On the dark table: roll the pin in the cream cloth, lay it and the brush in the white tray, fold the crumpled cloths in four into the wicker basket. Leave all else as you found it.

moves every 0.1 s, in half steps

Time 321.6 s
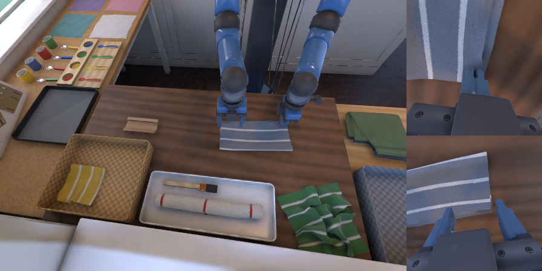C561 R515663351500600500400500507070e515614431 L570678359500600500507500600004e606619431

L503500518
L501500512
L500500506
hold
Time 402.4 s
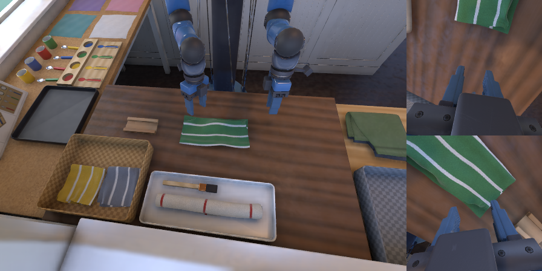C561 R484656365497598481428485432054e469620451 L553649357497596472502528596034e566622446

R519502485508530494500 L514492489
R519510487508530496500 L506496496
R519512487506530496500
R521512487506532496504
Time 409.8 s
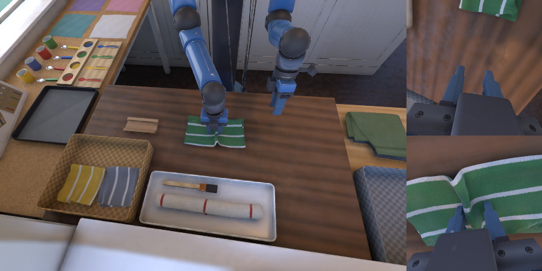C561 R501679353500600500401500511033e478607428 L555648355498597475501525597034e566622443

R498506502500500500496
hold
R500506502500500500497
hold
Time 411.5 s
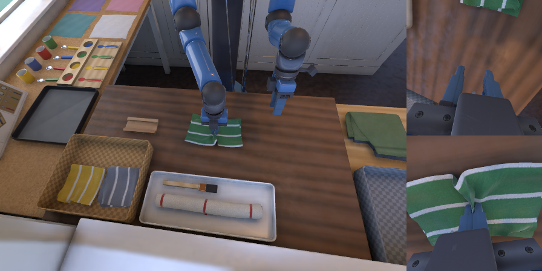C561 R501679353500600499401500510004e478607429 L555648355498597475501525597034e566622443

hold
R498506502500500500500
hold
R498504502
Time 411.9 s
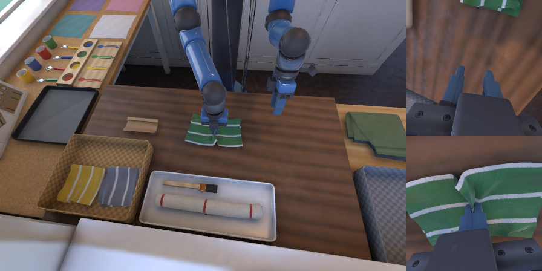C561 R501679353500600499401500510003e478607429 L555648355498597475501525597034e566622443

hold
hold
R500506502
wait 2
R498502502
R498498502
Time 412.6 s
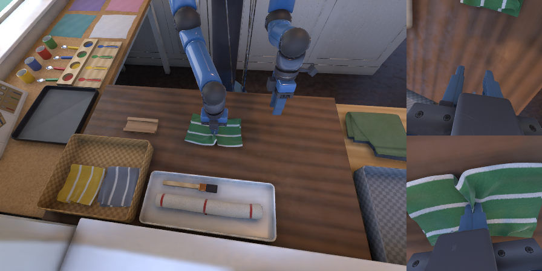C561 R500679353500600500401500510003e478607429 L555648355498597475501525597034e566622443

R498492500
R500486500
R500484502
R500484502
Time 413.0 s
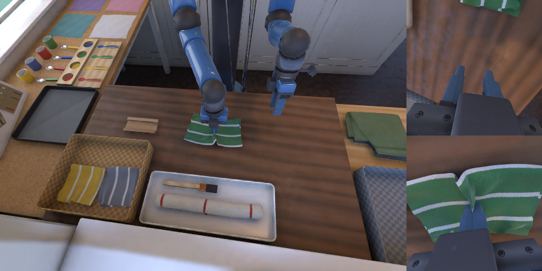C561 R500676353500600500401500510003e478608429 L555648355498597475501525597034e566622443

R500486500
R500484498
R500484500
R500484502502500500500
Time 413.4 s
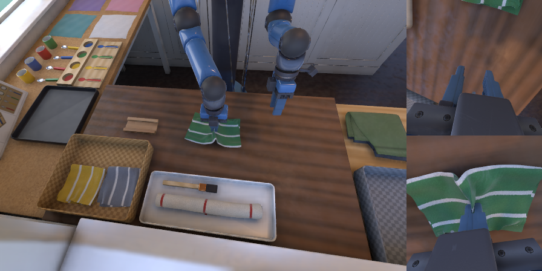C561 R500673353500600500401500510003e478608429 L555648355498597475501525597034e566622443

R500484500
R500484500
R500488500
R500492500
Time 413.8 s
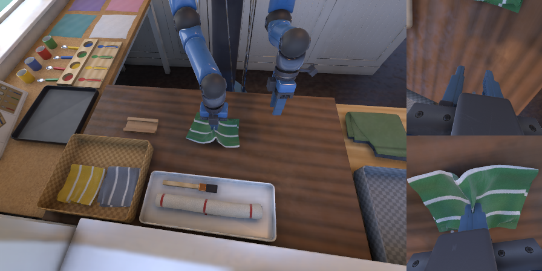C561 R500670353500600500401500510003e478608429 L555648355498597475501525597034e566622443

hold
hold
hold
R500490502
R500480502
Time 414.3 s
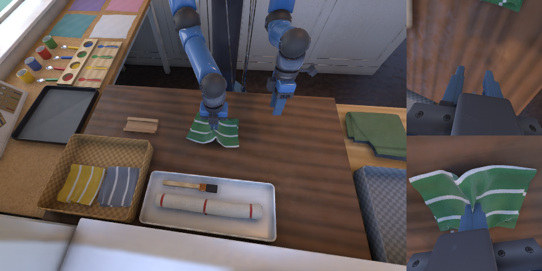C561 R500669353500600501401500510003e478608429 L555648355498597475501525597034e566622443

R500470500
R500464500
R500460500
R500460500
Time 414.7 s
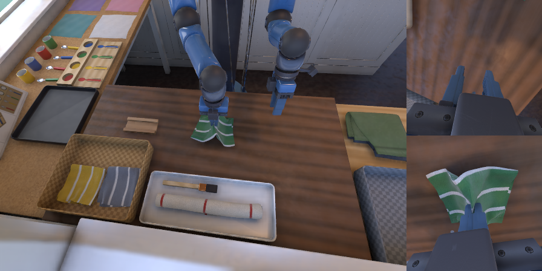C561 R500661353500600500401500510003e478608429 L555648355498597475501525597034e566622443

R500460500
R500458500
R500458500498500498500
R498460500498498500500
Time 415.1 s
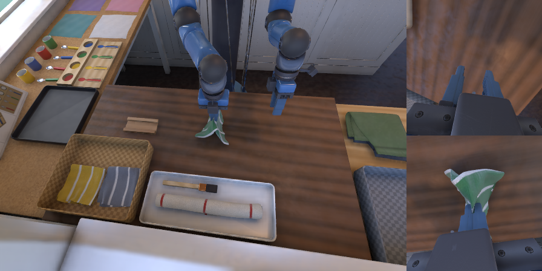C561 R500652353500600500401500510003e478607429 L555648355498597475501525597034e566622443

R496462502496494500500
R494460502494490500500
R492462502494488502500
R490466500494486502500
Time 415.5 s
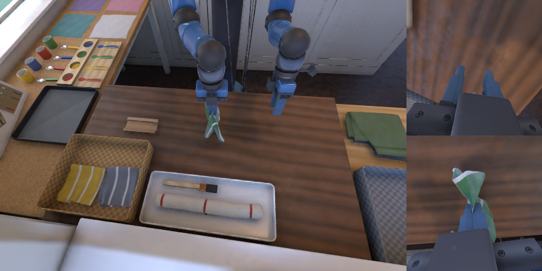C561 R499644353500600496400500504003e478608429 L555648355498597475501525597034e566622443

R486474501494482502500
R480484501494478504500
R478490499494474504500
R478490499494474504500
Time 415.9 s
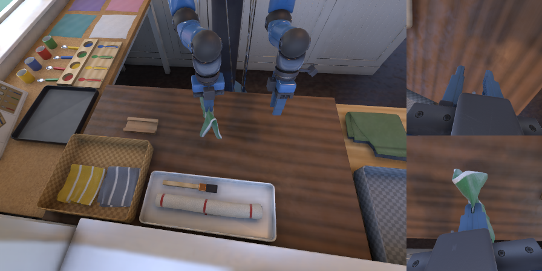C561 R495640353498600491401497487003e476609431 L555648355498597475501525597034e566622443

R476488501494474504500
R478488501494474506500
R478490499492474506500
R478490499492474504500
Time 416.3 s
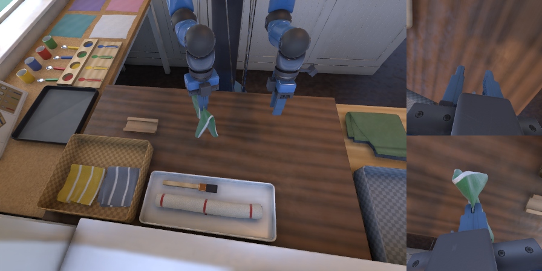C561 R490637353497599485405492468003e475611433 L555648355498597475501525597034e566622443

R478488501494476504500
R478488501494476504500
R478490499494474504500
R478490499494474504500
